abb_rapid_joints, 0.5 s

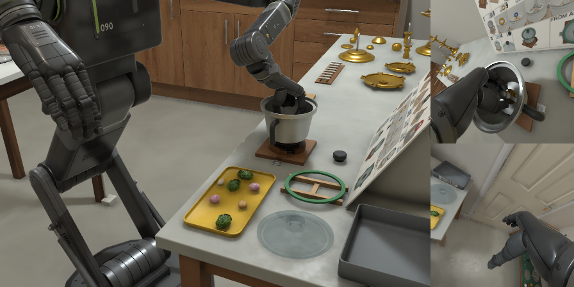R joints 50 76 -25 117 -108 86 -148, 424 -379 320, 0 0 -100, 100 0 0, 96, tips 15 -12 123, 21 106 124, 4 106 125, -13 107 122, -28 104 102. L joints 77 44 -100 117 47 -105 136, 410 237 89, -1 0 -100, -49 -87 0, 21, tips 15 -29 124, 24 -64 125, 7 -65 126, -10 -40 66, -21 -39 59. Torso joints 340. Base. Camera 991 -700 584, -59 67 -46, 76 65 -3
T_ROB_R: MoveAbsJ [50.3,75.9,-24.6,117.3,-107.5,86.3,-147.7], vmax, fine, tool0;
T_ROB_R: g_MoveTo 96.0;
T_ROB_R: Set_thumb [15.0,-12.0,123.1];
T_ROB_R: Set_index [21.1,105.6,124.2];
T_ROB_R: Set_middle [4.0,106.3,125.3];
T_ROB_R: Set_ring [-12.5,106.7,121.6];
T_ROB_R: Set_little [-28.1,104.4,102.2];
T_ROB_L: MoveAbsJ [76.7,43.6,-99.6,116.6,46.8,-104.8,136.0], vmax, fine, tool0;
T_ROB_L: g_MoveTo 20.7;
T_ROB_L: Set_thumb [15.3,-28.8,124.2];
T_ROB_L: Set_index [24.0,-64.2,125.1];
T_ROB_L: Set_middle [6.6,-64.8,125.8];
T_ROB_L: Set_ring [-9.7,-39.9,66.0];
T_ROB_L: Set_little [-21.0,-38.7,59.3];
Set_torso [339.5];
Set_base [0.0,0.0,0.0];

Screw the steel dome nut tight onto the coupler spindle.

T_ROB_R: MoveAbsJ [50.4,75.9,-24.6,117.4,-107.5,86.4,-147.6], vmax, fine, tool0;
T_ROB_L: MoveAbsJ [79.1,51.4,-104.5,123.7,36.7,-90.2,116.6], vmax, fine, tool0;
T_ROB_L: g_MoveTo 2.1;
T_ROB_L: Set_thumb [16.4,-42.2,120.3];
T_ROB_L: Set_index [22.7,-58.3,123.2];
T_ROB_L: Set_middle [5.6,-58.5,122.9];
T_ROB_L: Set_ring [-9.7,-39.9,63.0];
T_ROB_L: Set_little [-20.5,-38.7,56.8];
